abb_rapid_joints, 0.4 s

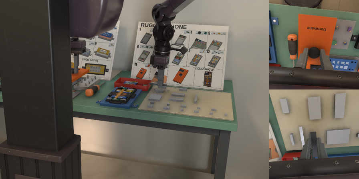R joints 88 32 -118 82 -60 2 52, 518 -189 902, 0 0 -100, -100 0 0, 13. L joints 78 43 -96 109 -79 -13 155, 411 158 953, 0 0 -100, 0 100 0, 28. Torso joints 842. Base. Camera -723 -377 1283, 92 22 -31, 24 -97 2
T_ROB_R: MoveAbsJ [88.5,31.6,-118.4,82.4,-60.4,2.3,51.8], vmax, fine, tool0;
T_ROB_R: g_MoveTo 12.7;
T_ROB_L: MoveAbsJ [77.8,43.3,-95.8,109.4,-79.3,-13.4,155.3], vmax, fine, tool0;
T_ROB_L: g_MoveTo 28.1;
Set_torso [841.7];
Set_base [0.0,0.0,0.0];

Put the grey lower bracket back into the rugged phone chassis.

T_ROB_R: MoveAbsJ [90.6,32.0,-117.0,98.2,-63.2,-3.3,65.4], vmax, fine, tool0;
T_ROB_R: g_MoveTo 0.4;
T_ROB_L: MoveAbsJ [78.0,43.3,-95.6,109.4,-79.5,-13.2,155.4], vmax, fine, tool0;
T_ROB_L: g_MoveTo 0.1;
Set_torso [840.1];
Set_base [-0.2,0.0,0.0];
